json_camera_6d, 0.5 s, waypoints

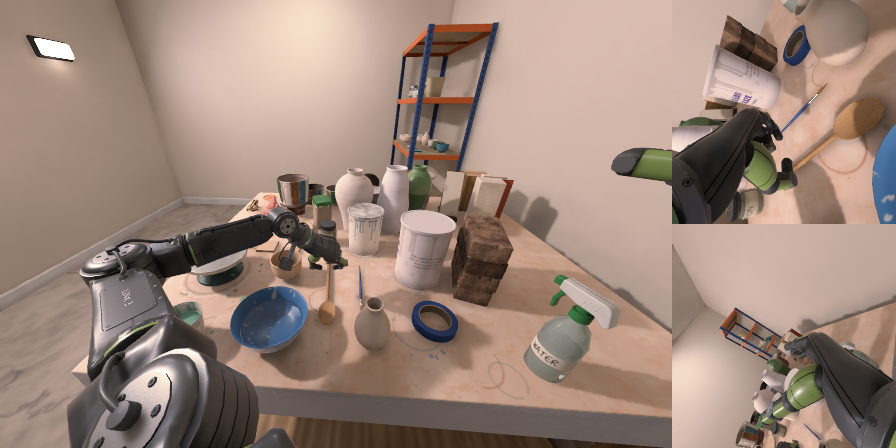R 225 -38 139, -30 -48 82, 95 -9 30, 96, tips 15 -12 123, 21 106 124, 4 106 125, -13 107 122, -28 104 102. L -25 136 677, 0 66 75, -100 0 0, 17, tips 16 -24 107, 17 -70 107, 6 -43 75, -10 -40 66, -22 -39 60. Camera 522, 0 -88 -47
{"right": {"position": [0.225, -0.038, 0.139], "rotation": [0.070, -0.874, -0.481, 0.951, -0.088, 0.297], "gripper": 0.096, "thumb": [0.015, -0.012, 0.123], "index": [0.021, 0.106, 0.124], "middle": [0.004, 0.106, 0.125], "ring": [-0.013, 0.107, 0.122], "little": [-0.028, 0.104, 0.102]}, "left": {"position": [-0.025, 0.136, 0.677], "rotation": [0.002, 0.751, -0.660, -1.000, -0.001, -0.004], "gripper": 0.017, "thumb": [0.016, -0.024, 0.107], "index": [0.017, -0.070, 0.107], "middle": [0.006, -0.043, 0.075], "ring": [-0.010, -0.040, 0.066], "little": [-0.022, -0.039, 0.060]}}

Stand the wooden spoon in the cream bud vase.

{"right": {"position": [0.224, -0.038, 0.139], "rotation": [0.070, -0.873, -0.482, 0.951, -0.088, 0.297], "gripper": 0.096, "thumb": [0.015, -0.012, 0.123], "index": [0.021, 0.106, 0.124], "middle": [0.004, 0.106, 0.125], "ring": [-0.013, 0.107, 0.122], "little": [-0.028, 0.104, 0.102]}, "left": {"position": [-0.030, 0.188, 0.682], "rotation": [0.010, 0.750, -0.661, -1.000, 0.003, -0.012], "gripper": 0.017, "thumb": [0.017, -0.024, 0.107], "index": [0.017, -0.070, 0.108], "middle": [0.006, -0.043, 0.075], "ring": [-0.011, -0.040, 0.066], "little": [-0.021, -0.038, 0.060]}}
